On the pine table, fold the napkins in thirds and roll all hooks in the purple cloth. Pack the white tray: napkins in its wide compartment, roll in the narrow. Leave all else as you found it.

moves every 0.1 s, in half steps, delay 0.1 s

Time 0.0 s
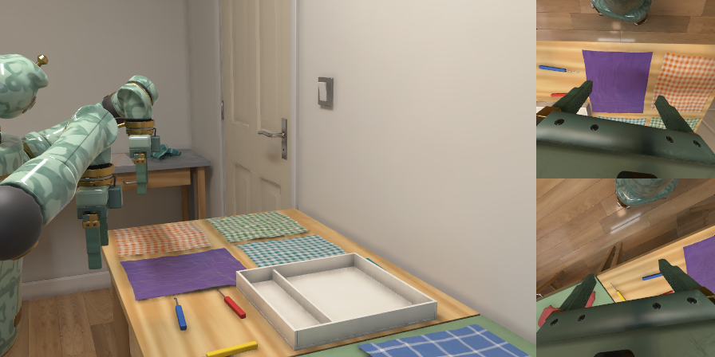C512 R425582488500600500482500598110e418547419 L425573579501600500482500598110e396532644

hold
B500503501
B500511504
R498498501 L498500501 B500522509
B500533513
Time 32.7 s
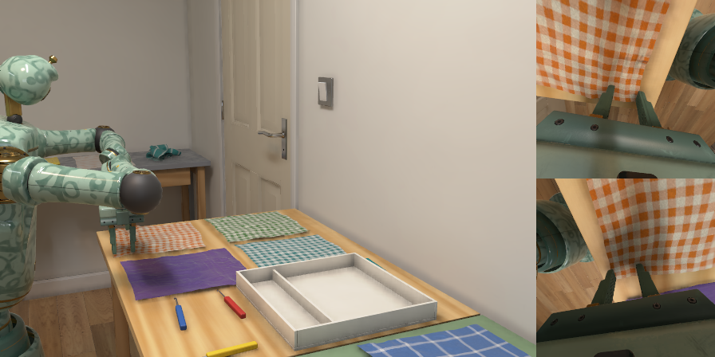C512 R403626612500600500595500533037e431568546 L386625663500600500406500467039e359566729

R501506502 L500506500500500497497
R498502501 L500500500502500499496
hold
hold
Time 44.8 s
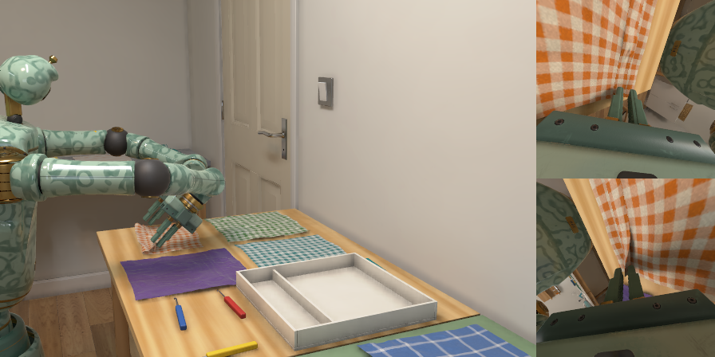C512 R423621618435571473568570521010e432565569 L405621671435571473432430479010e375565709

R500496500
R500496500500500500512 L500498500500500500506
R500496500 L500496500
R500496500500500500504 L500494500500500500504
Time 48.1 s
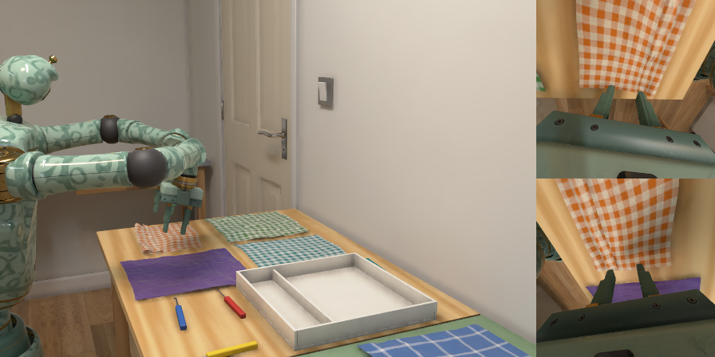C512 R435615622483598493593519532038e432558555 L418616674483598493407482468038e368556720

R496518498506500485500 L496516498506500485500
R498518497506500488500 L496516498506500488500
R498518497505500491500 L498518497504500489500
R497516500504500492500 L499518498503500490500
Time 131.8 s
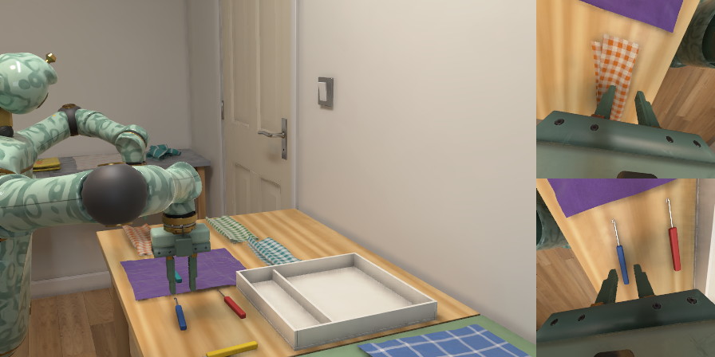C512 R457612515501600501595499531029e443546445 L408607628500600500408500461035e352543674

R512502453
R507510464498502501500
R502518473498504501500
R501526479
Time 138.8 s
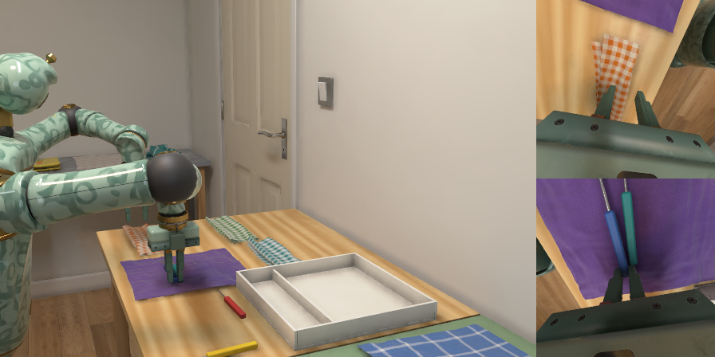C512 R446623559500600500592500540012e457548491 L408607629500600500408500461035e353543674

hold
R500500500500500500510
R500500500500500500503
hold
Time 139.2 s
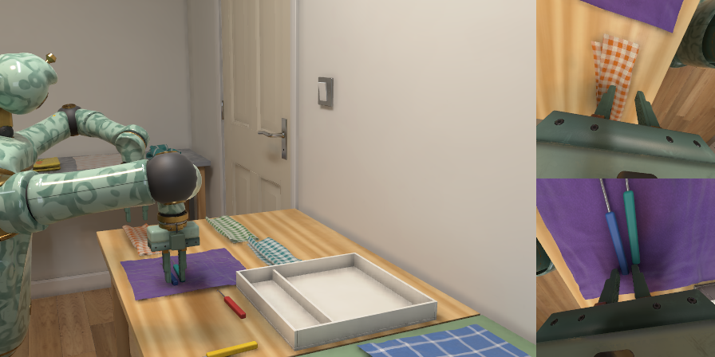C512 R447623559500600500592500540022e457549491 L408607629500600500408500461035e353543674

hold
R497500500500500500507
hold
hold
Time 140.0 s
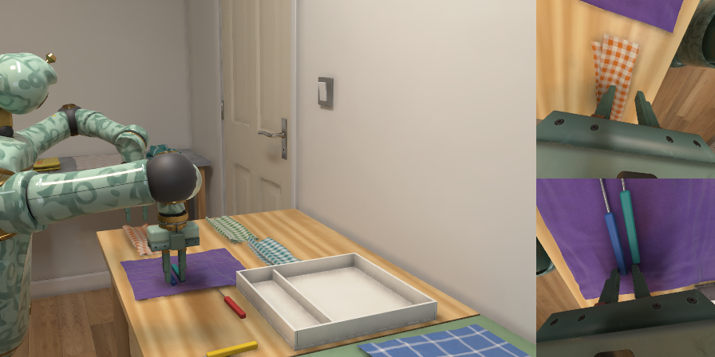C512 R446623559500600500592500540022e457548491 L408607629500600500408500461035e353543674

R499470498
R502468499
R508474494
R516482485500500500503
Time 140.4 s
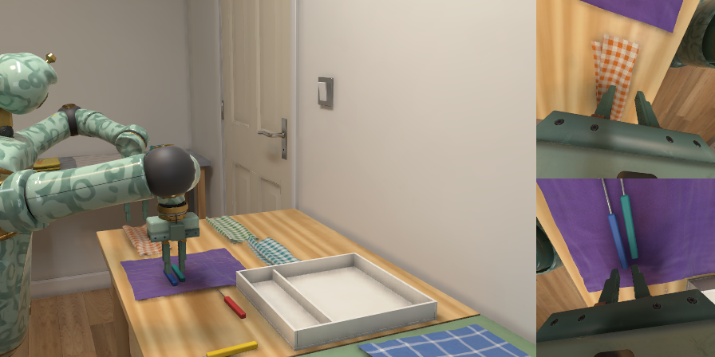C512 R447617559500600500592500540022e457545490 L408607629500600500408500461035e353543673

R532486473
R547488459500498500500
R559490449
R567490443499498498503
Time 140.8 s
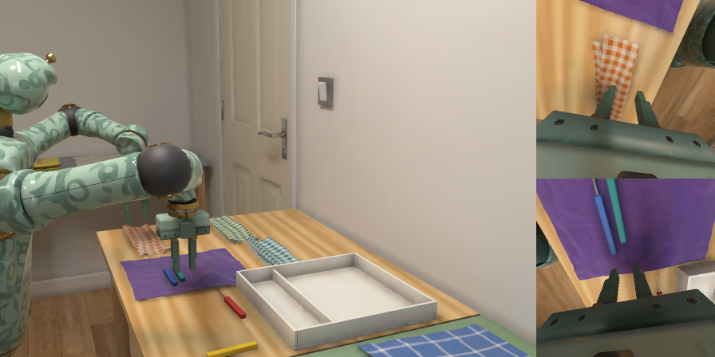C512 R456614551500600501591500541025e456543481 L408607629500600500408500461035e353543674

R570492441
R572494439
R569494439500498500500
R563494444
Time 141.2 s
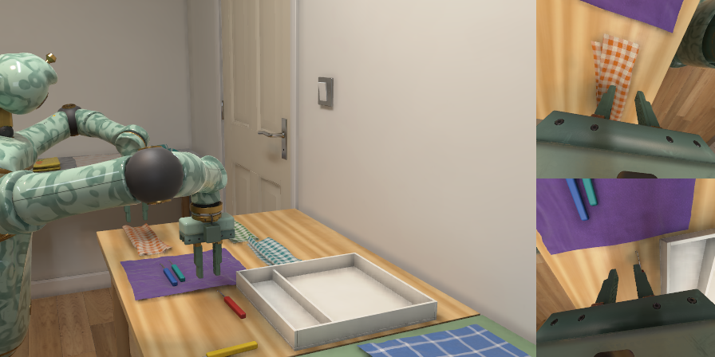C512 R471613538500600501591500542028e454543470 L408607629500600500408500461035e352543674

R552496452499498498500
R542498463499498498503
R529504472499498498500
R520512480
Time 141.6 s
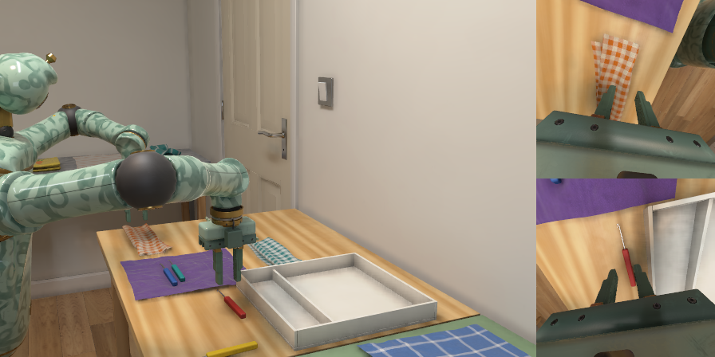C512 R480613530500600500590500543031e453544465 L408607629500600500408500461035e352543674

R513520485500498500500
R509524488500498500500
R502518493
R500506497
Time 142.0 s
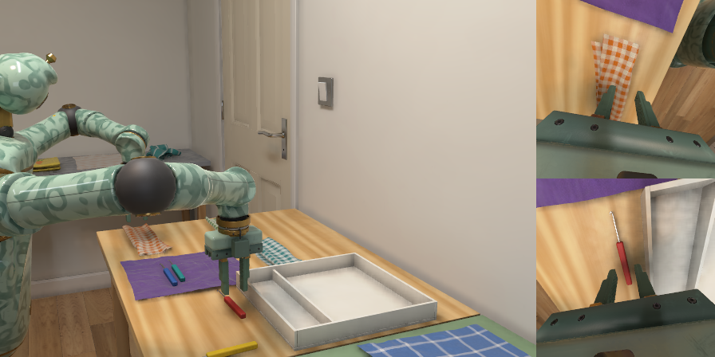C512 R483617527500600500590500544031e453546464 L408607629500600500408500461035e353543674

hold
hold
R497516502500500500495
R496530505
R496534505
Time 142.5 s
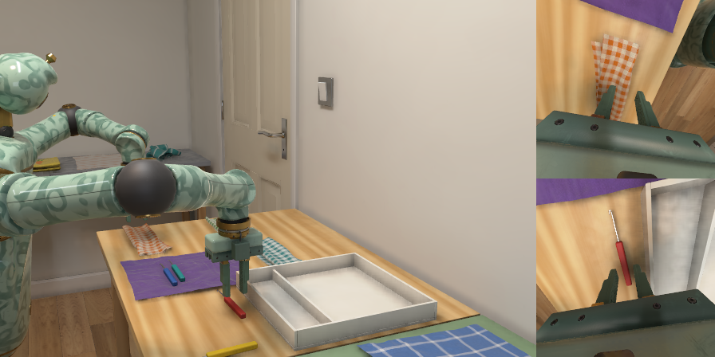C512 R482620527500600500590500544026e453548465 L408607629500600500408500461035e353543673

R498528504500502500500
R497522502
R498514501
hold
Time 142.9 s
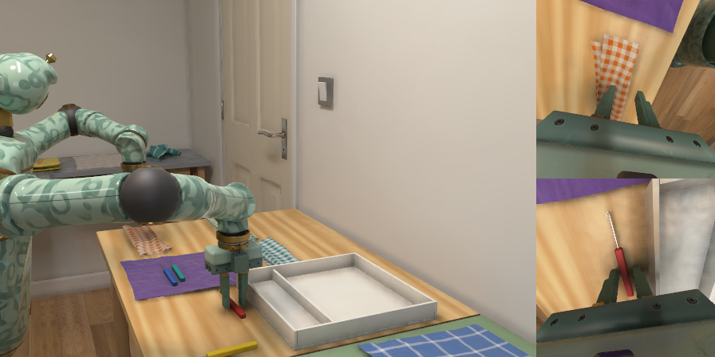C512 R482625528500600500590500543026e454551466 L408607629500600500408500461035e353543674

hold
R497498500500500500495
hold
R500498500500500500495
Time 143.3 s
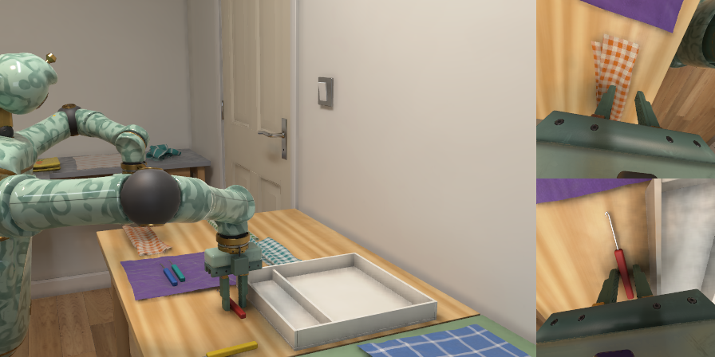C512 R482626528500600500590500543021e454551466 L408607629500600500408500461035e353543674

R500498500500500500495
R500498500500500500495
R499500498500500500496
R499500498500500500495
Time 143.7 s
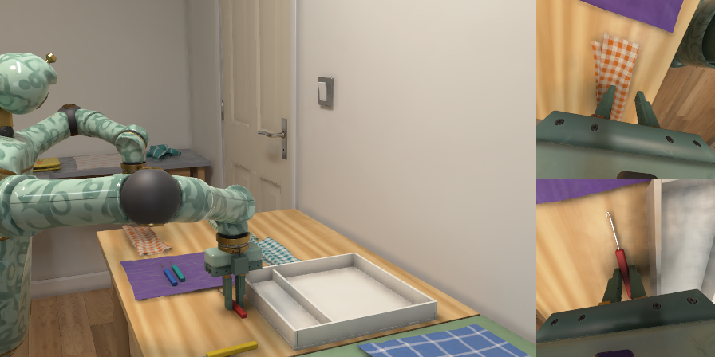C512 R482626528500600500590500543013e454551466 L408607629500600500408500461035e353543674

hold
hold
R498500501500500500496
hold
hold
R499500498
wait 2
R497482500
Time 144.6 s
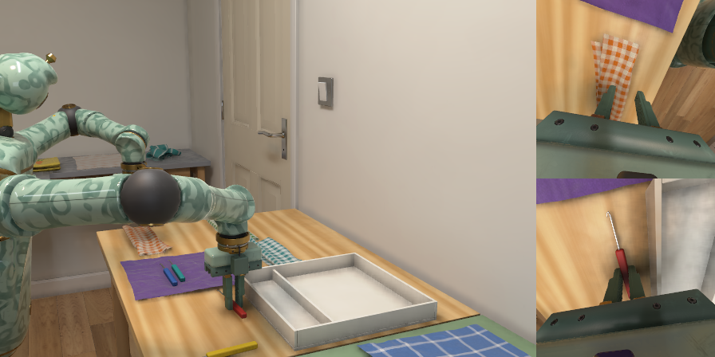C512 R482626528500600500590500543012e454551466 L408607629500600500408500461035e353543674

R496466501
R495458504
R494462505
R492472506
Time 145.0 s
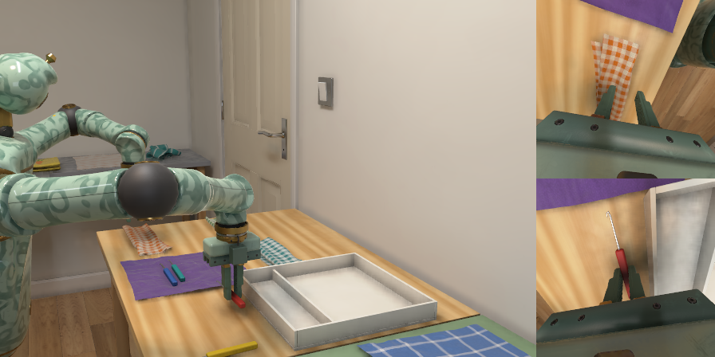C512 R481619529500600500590500543012e453547465 L408607629500600500408500461035e353543673

R490480510
R486490518
R479496529
R470500543
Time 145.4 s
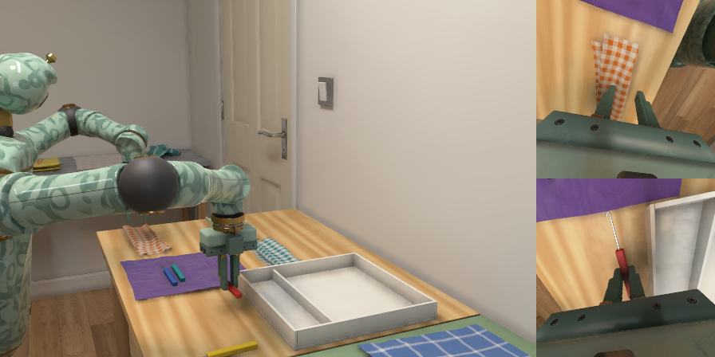C512 R478616533500600500590500543012e454546468 L408607629500600500408500461035e353543674

R464500555500502500500
R457500569e510490555
R454498578502502499500e510494565
R451498584e510502571
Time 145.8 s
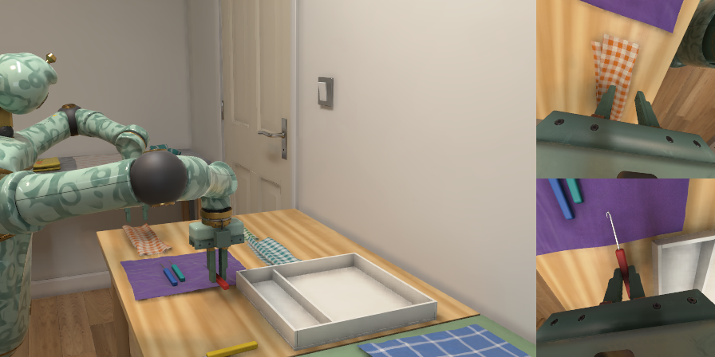C512 R470616547500600499591500542012e456545479 L408607629500600500408500461035e353543673

R449500585501502502500e506502576
R449500585501502502500e502500577
R452500582e499506577
R456500574502502499500
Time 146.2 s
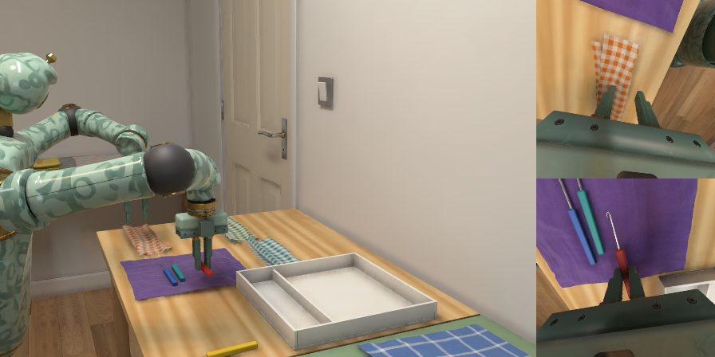C512 R460616565500600499591500541012e457545496 L408607629500600500408500461035e353543673

R462500565
R470500549
R477502536501502502500
R486506524
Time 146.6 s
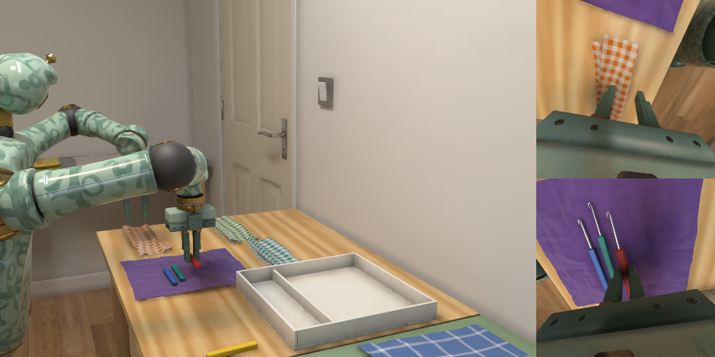C512 R453617576500600500592500540012e455546506 L408607629500600500408500461035e353543673

R489510516
R492518509
R492524506
R495530504
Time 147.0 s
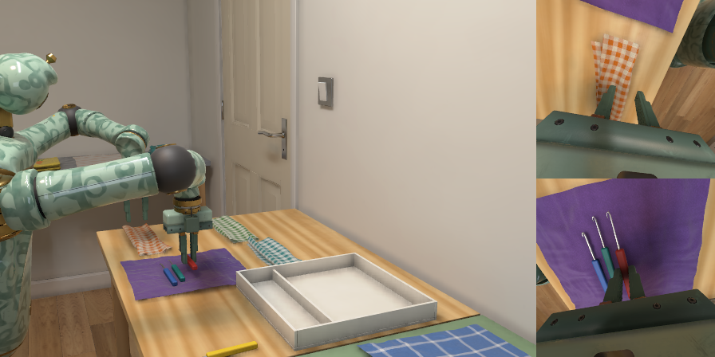C512 R452621579499600500592500539012e455549509 L408607629500600500408500461035e353543674

R498528504
R498518501
R499506498
R499500498
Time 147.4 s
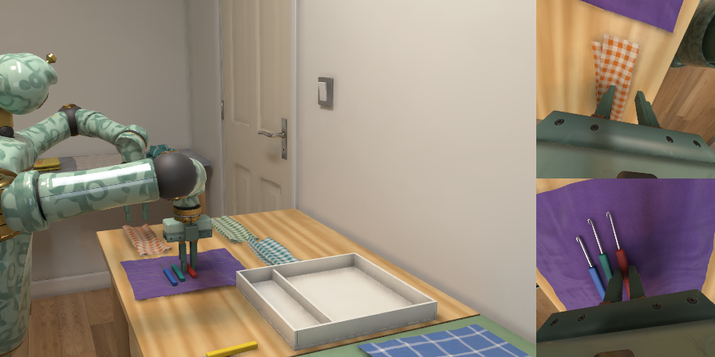C512 R452625579500600500592500539012e455552510 L408607629500600500408500461035e353543674

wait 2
R496498498
R492498496
R491498495
R489498496
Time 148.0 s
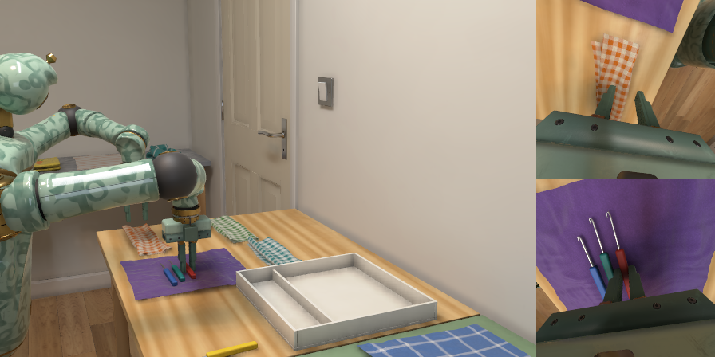C512 R451625579500600500592500540012e455551510 L408607629500600500408500461035e353543674

R489498496
R491498495
R491498495
R492498496
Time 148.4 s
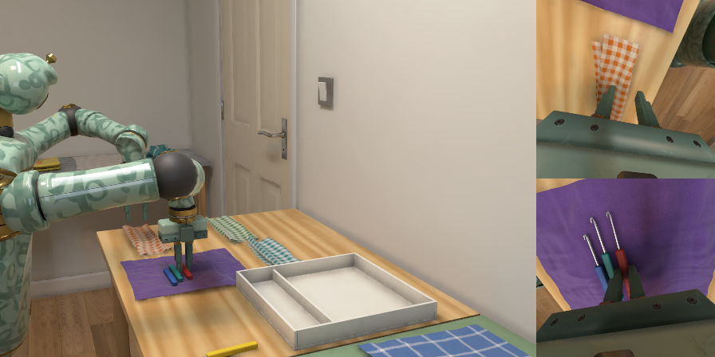C512 R449625578500600500592500540012e455551509 L408607629500600500408500461035e353543674

hold
R497498500
R499490498
R500482500
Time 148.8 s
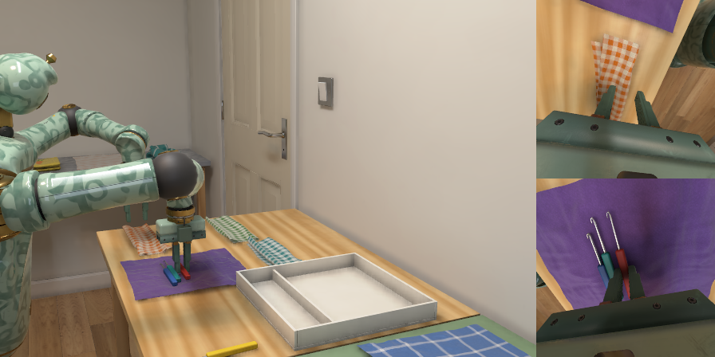C512 R448625578500600500592500539012e455551509 L408607629500600500408500461035e353543674

R500478500
R500478500
R493486498
R488492494
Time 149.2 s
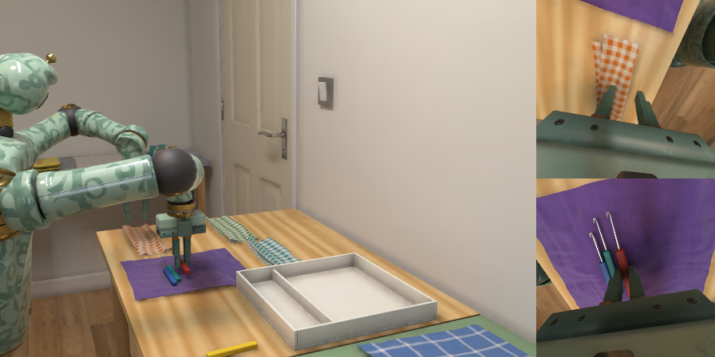C512 R448620578500600500592500539012e455548509 L408607629500600500408500461035e353543674

R484496492
R483496491
R481498492
R484498492
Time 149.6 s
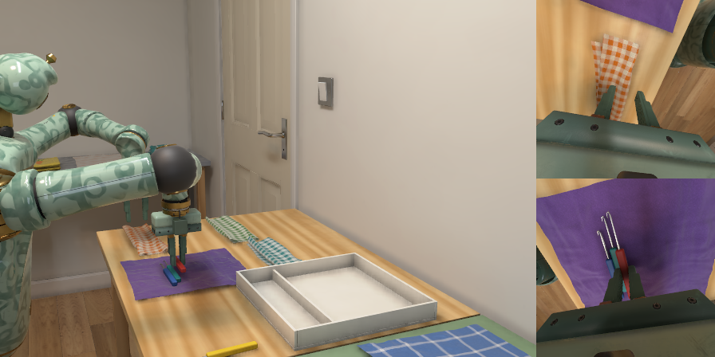C512 R445620576500600500592500539012e455548507 L408607629500600500408500461035e353543674

hold
R496498498
hold
hold
hold
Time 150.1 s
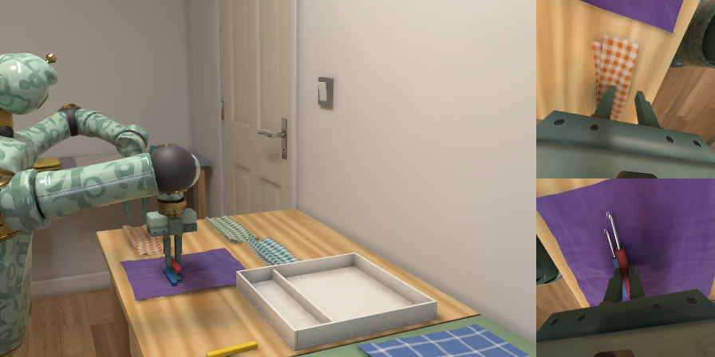C512 R443620576500600500592500539012e455548507 L408607629500600500408500461035e353543674

R497504500
R496506498
R496508498
R496506498
R497506500
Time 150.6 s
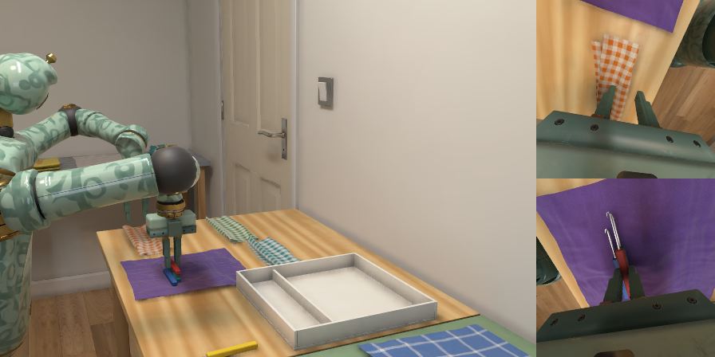C512 R442621576500600500592500539012e455549507 L408607629500600500408500461035e353543674

R499504498
R499504498
R499504498
R500504500
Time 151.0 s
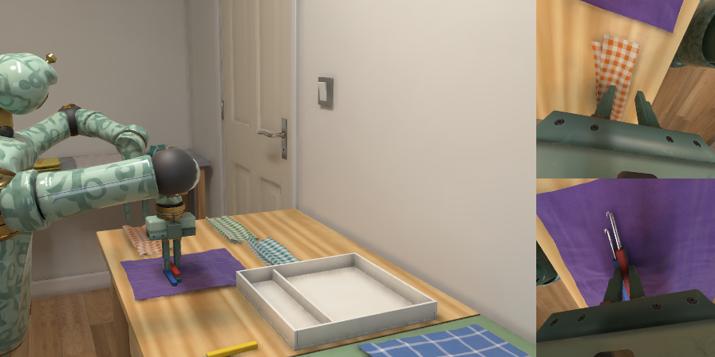C512 R442623575500600500592500540012e455549507 L408607629500600500408500461035e353543674

R500504500
R499498498
hold
hold
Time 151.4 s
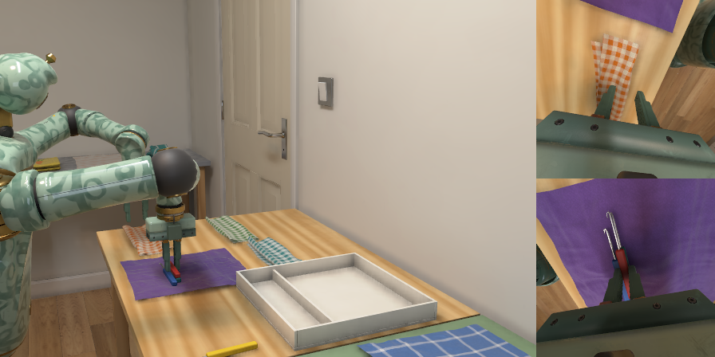C512 R442623575500600500592500540012e455549507 L408607629500600500408500461035e353543674

R498500501
hold
hold
hold
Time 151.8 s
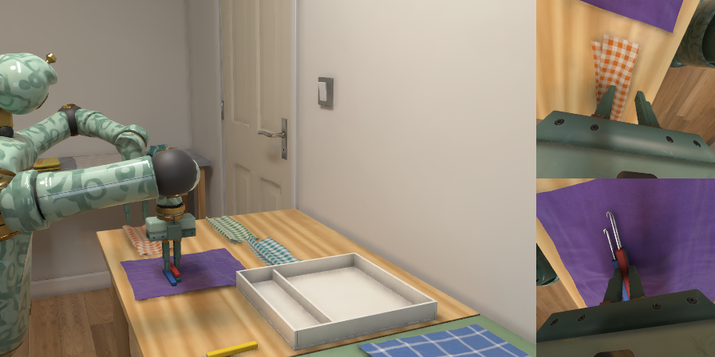C512 R442623576500600500592500539012e455549508 L408607629500600500408500461035e353543674

R499498498500500500510
R499498498500500500503
hold
hold
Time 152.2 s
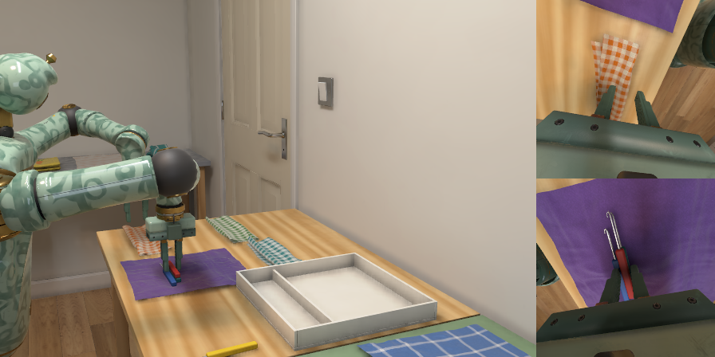C512 R442623575500600500592500539015e455549508 L408607629500600500408500461035e353543674

R500498500500500500507
hold
R497496500
R497490500
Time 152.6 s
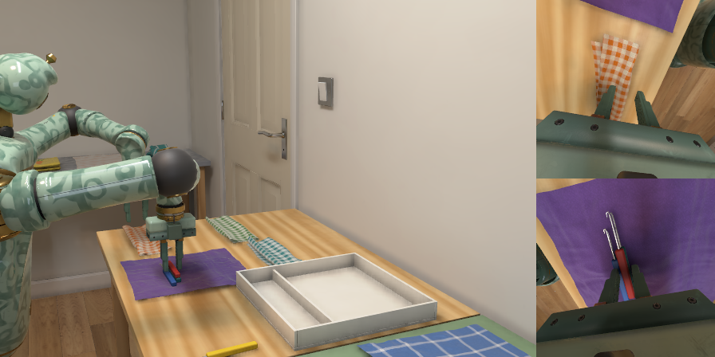C512 R442623575500600500592500539022e455549508 L408607629500600500408500461035e353543674

R500482500
R502472499
R500466500
R499466498
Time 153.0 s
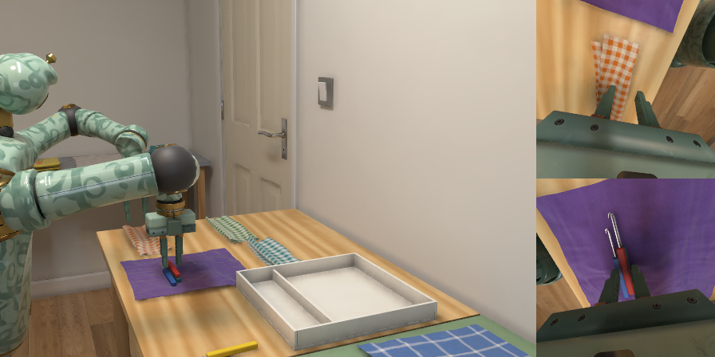C512 R442618575500600500592500540022e455546507 L408607629500600500408500461035e353543674

R499472498
R502480496
R505490491500504500500
R509494483500508500500
